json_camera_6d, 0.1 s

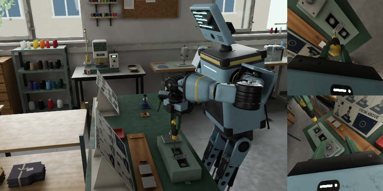R 118 83 1373, -28 78 -55, -94 -11 32, 64. L 148 141 1150, 2 94 34, 64 25 -73, 33. Base. Camera 1619, -2 -94 -34
{"right": {"position": [0.118, 0.083, 1.373], "rotation": [-0.193, -0.612, -0.767, -0.939, -0.111, 0.325], "gripper": 0.064}, "left": {"position": [0.148, 0.141, 1.150], "rotation": [0.772, -0.228, 0.593, 0.635, 0.248, -0.732], "gripper": 0.033}, "base": [0.000, 0.000, 0.000]}

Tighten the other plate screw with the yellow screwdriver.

{"right": {"position": [0.117, 0.083, 1.373], "rotation": [-0.193, -0.613, -0.766, -0.939, -0.111, 0.325], "gripper": 0.064}, "left": {"position": [0.148, 0.141, 1.150], "rotation": [0.459, -0.297, 0.837, 0.888, 0.136, -0.439], "gripper": 0.020}, "base": [0.000, 0.000, 0.000]}
